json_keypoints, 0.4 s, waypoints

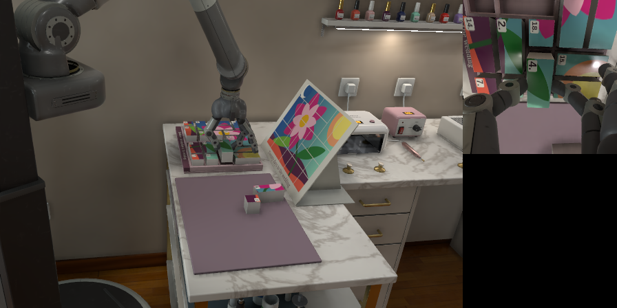R 574 -113 83, 5 7 -100, 82 -57 0, 33, tips 0 -30 175, 30 95 176, 0 26 177, -30 95 176. Base. Camera -403 -1050 717, 66 61 -44, 70 -71 6
{"arm": {"points": [568.0, -121.5, 202.7, 552.5, -97.6, 83.2, 595.7, -127.7, 83.1], "thumb": [0.0, -30.0, 175.4], "index": [30.3, 94.8, 176.3], "middle": [0.0, 25.9, 177.3], "ring": [-30.3, 94.8, 176.2]}, "base": [0.0, 0.0, 0.000]}

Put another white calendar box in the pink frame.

{"arm": {"points": [566.7, -122.2, 191.6, 557.1, -102.4, 72.1, 588.5, -124.2, 72.1], "thumb": [0.0, -20.7, 172.4], "index": [30.3, 94.7, 176.4], "middle": [0.0, 13.7, 173.8], "ring": [-30.3, 95.4, 175.8]}, "base": [1.1, 0.0, 0.000]}
